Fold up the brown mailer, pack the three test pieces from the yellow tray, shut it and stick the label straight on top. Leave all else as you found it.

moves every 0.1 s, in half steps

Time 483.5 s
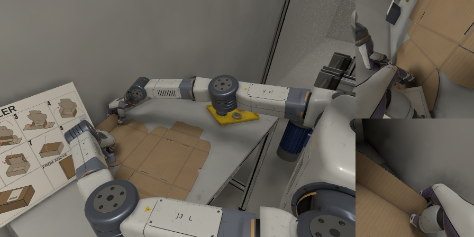C535 R447663467497600502410496543008t515544622i521567625m504567625r488561622l472564609e545599427 L441664415471594517450500414096t516513623i520406627m504396625r488395622l472397603e477605318

R485502504500498507500t500481502i500508501m500501500 Lt479483500i502503500
R485502496500498507500 Lt478482500
R484504489502498506500t500493501i500501500 Li501504501
R484506482502500506500i500499500 Lt479483500i501505501
R484508475502500506500 Lt480483501
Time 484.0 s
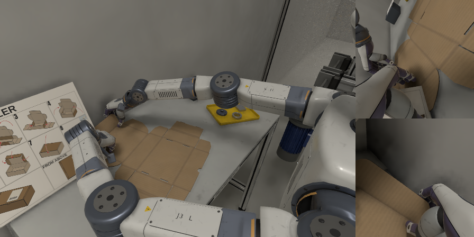C535 R444662464491599504410490542027t515528624i521572625m504567625r488567622l472569609e546597430 L441664415471594517450500413096t516512623i521405627m504396625r488395622l472397603e477605318

R485508476502500506500 Lt482483501i501504500
R485508476504500505500 Lt483483501
R485508476504500505500 Li501504501
R482508473502500506500t500502500i500498500m500499500 Li501503501
R482508473502500506500t501511498i500493499m500497499 Lt482482501
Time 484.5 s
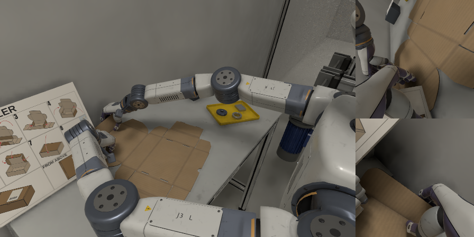C535 R441662457485599507411484542025t515529624i521571625m504566625r488567622l471570610e547594432 L441663415471594516450499414095t517511623i521406627m504396625r488395622l472397603e477605318

R482508473502500506500t502519494i499489497m501494498l502498500e499498498 Li500504501
R487508482t502519494i499489497e503502500
R491508494501500502500t499489502i500501501m500503501l501499500 Lt481482501i500503500
Rt501485504
Rt501483504l501499499 Li500502500
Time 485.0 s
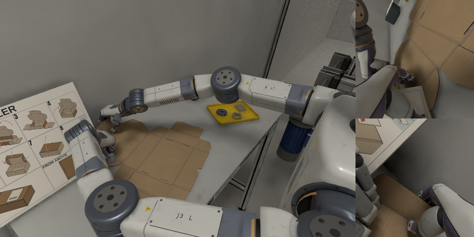C535 R439662454483598508411481541020t515531624i521566625m504566625r488567622l472569610e546594431 L441663415471594516450499414095t516511623i521406627m504396625r488395622l472397603e477605318

R495508504500500500500t501492502
Rt500494501 Lt480482501
hold
Rt500503500i500496500m500495500r500494500 Li501504501
Rt500504500 Lt482483501
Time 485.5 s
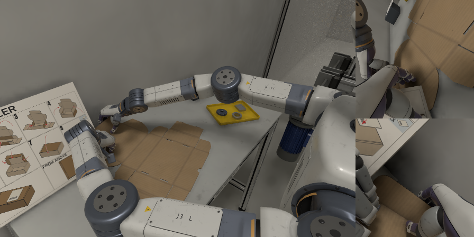C535 R439662453482598508411480541021t515528624i521564625m504564625r488564622l472569609e546593431 L441663415471594516450499414094t516510624i521405627m504396625r488395622l472397603e477605318

Rt500505500i500495500m500495500r500494500
Rt500505500i500495500m500495500r500494500e505512504 Li501503501
Rt500505500i500495500m500495500r500494500l500500501 Lt481483500
Rt500505500i500501500m500495500r500494500 Lt480482500i500502500
R496512508499500498500t500505500m500495500r500494500 Li500501500
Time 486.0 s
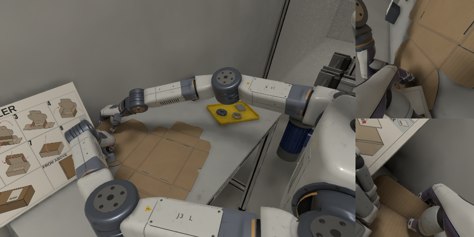C535 R439662453482598508411481541009t515535625i521561625m504556625r488556622l472569610e547595432 L441663415470594516450499413095t516511623i521406627m504396625r488395622l472397603e477605318

Rt500505500m500495500r500499499 Li501500499
Rt500506500m500495500 Lt481482500i501500500
R495512506t500503499i500499500m500499500r500497499 Li501500500
Rt502519492i500490497m500496497r500497499l500498499 Li501502501
Rt504533483i499482493m501491494r501494498l500497499 Li501501500
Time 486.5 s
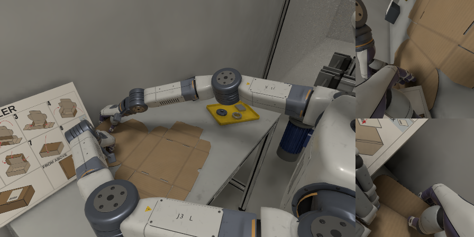C535 R439662453483598508411481541002t515538624i521557624m504553625r487555622l472568609e547595432 L441663415470594516450499413095t515510624i521405627m504396625r488395622l472397603e477605318

Rt506540476i499480491m501488493r501492497 Li501500500
Rt506538477i499487494r501492497l500498500 Lt481483500
R492510509500502497500 Lt480484500i501501500
R492510509t506537478m501488493r501492496l501498500 Lt480485499
Lt480486499
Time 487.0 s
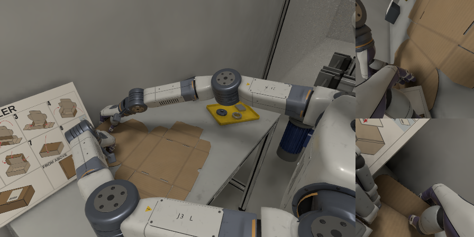C535 R440662453484598508410482541000t514541623i520554623m502553625r487555622l472565609e547595431 L441663415470594516450499413095t515511623i521405626m504396625r488395622l472397603e477605318

Ri500488495 Lt480487499i501502501
Lt480487499i501502501
Lt480488499
Lt480488499i501500500
Li501499499
Lt479489498i501498499
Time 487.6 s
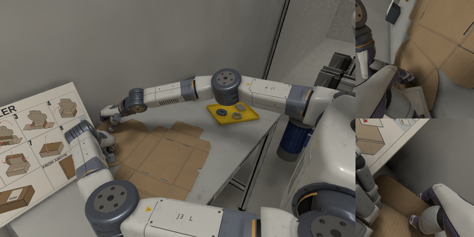C535 R439662453484598507410482541000t514541623i520554623m501553625r487554622l473564609e547595431 L441663415471594516450500413095t515512623i520406627m504396625r488395622l472397603e477605318

hold
R495510514m504487493l500499500
R500510517 L488510507
R504510522 L486510505t481490499
R508510524 L485508504t483491499i502500500
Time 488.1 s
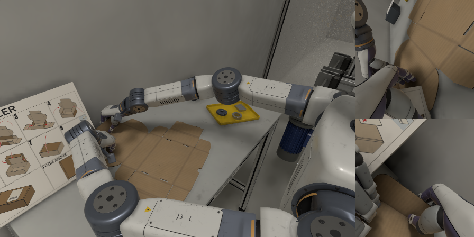C535 R440662454484598507410482540000t516541623i521554623m509553625r487554622l473564609e547595432 L441664415471594516450500413095t515511623i521405626m504396625r488395622l472397603e477605318

R510510527 Lt485491499
R513510533t503535479m496486492l500499500 Lt486492500i501502501
R515510536 L487508502t487493500
R517510540 L486510501t488495499i499498500
R520510540 L484510499t488497498i499492498
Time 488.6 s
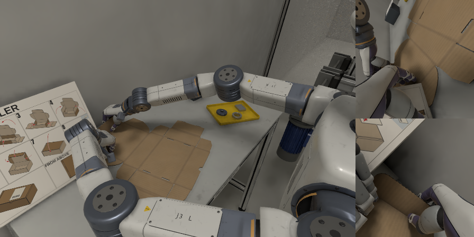C535 R442662455483598507410482540000t517542623i521555624m509554625r487555622l472563609e549594435 L441663415470594516449499414089t518505625i522404627m504396625r488395622l472396603e477604318

R520510540500504497500t502534480m496484491r502490496l500499500 L483512498t488499498i499491498
R516510538t504535478i499484492m496488494r501494497 Lt489501498
Lt490501499i500497499
Lt491501499l499504502
Lt492501500
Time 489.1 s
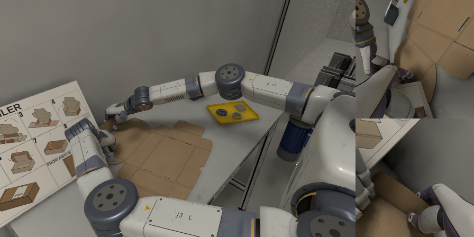C535 R444663457483598506410482539000t520544622i525556624m504555626r487556622l472562609e551593438 L441663415470594516448498415094t520505624i521396625m504396625r488395622l473395602e477604318

Rt500534480m501486493l500499500 Lt492500500l498504503
L482512496t492500499l498504503
Ll498505503
Ll497505503
R509508528502508499500 Ll497507504
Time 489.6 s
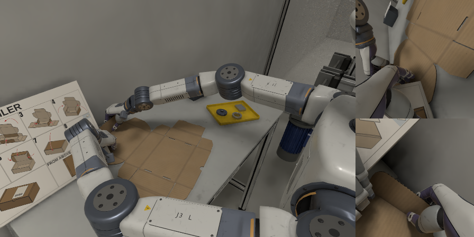C535 R444663457483598506410482540000t521544623i525556624m506555626r487556622l472561609e551593438 L441663416470594517446498416096t521508623i521396624m504396625r488395622l473395602e477605318

R515508529502512499500i494482491l501499500 Lt494501501i500503501m500501500l498503502
R520508530502516499500 Lt494499501i500504502m500502501
R525508529502520496500t500534479i493484493m499486493r501493497 Ll499502501
R528508527502520496500 Lt494499500l499501501
R529508528502520496500 Lt494495502
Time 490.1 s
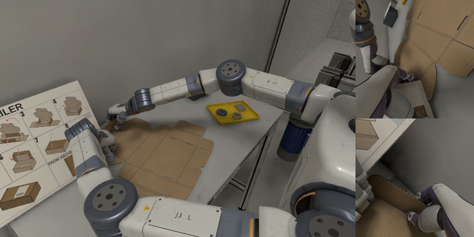C535 R446663457483598508414482548000t522545622i523557624m506557627r487559623l473562609e552591439 L442663416470594518446498416093t522508624i521402626m504398626r488395622l475392600e477604318

R529508528500520497500i496482492r501492497l500498500
R529508528500520497500
R530508527500522497500
R529508525502522496500 Lt491499500i500497499m500499499
R529508525502522496500 Lt491501500l496505504
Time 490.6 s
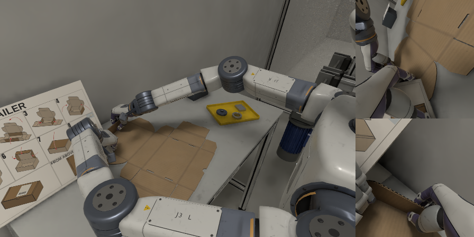C535 R450663458484598510420481557000t521545623i523556624m507559627r487561623l473563610e553588441 L442663416469593518445497417092t524507625i521402626m504398625r488395621l476390598e477604318

R530508523500522497500 Li500496499
R528508521499522498500 Lt491501499i500500499m500505500r499512500
R527508520500522497500 Lm500499501r499502500
R524508519499520496500 Lt492500500i500497499m500498500r499497500
hold
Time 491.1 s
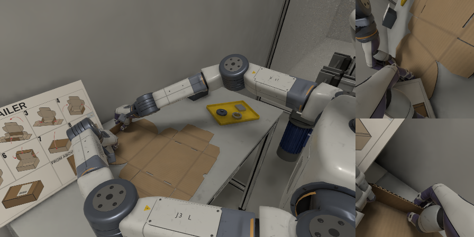C535 R454663458486598512427482565000t520544623i523556624m506558627r487561623l473563610e554587442 L442663416468593518445497417096t520511624i521399625m504397625r488396622l475388597e477604318

R517508522
Li500499500l497506505
hold
hold
R511506522
R512506526
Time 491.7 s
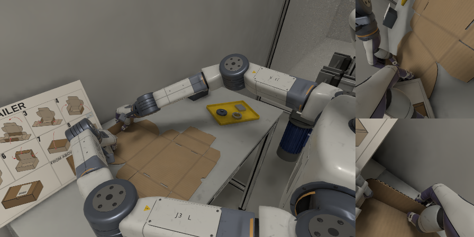C535 R454663458486598511427482566000t520544623i523556624m506558627r487561623l473563610e555586442 L442663416469593518445498417096t521511624i521396625m504396625r488395622l475388597e477605318

R512506529 Lt495497501
R513506530
R513506530
R514506532
Lt495499500
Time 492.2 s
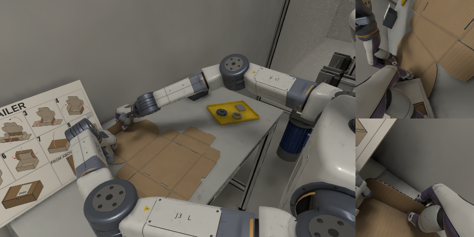C535 R454663458486598511426482565000t521544623i523556624m506558627r487560623l473563610e555587442 L442663416469593519444498417096t520510624i521397625m504396625r488395622l475388596e477605318

R516506531503510498500
R519504531503512498500
R523504530502516499500
R527506530500518497500
R528506527502518496500
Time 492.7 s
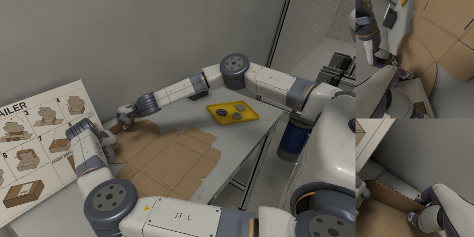C535 R455663459486598511429482568000t521544623i523556624m507558627r487561623l474564610e555586443 L442663416469593519444498417096t521510624i521397625m504396625r488395622l475387596e477605318

R528506527502518496500
R529506525500518497500
R529506525500518497500
R529508525502520496500
R531508524502520496500
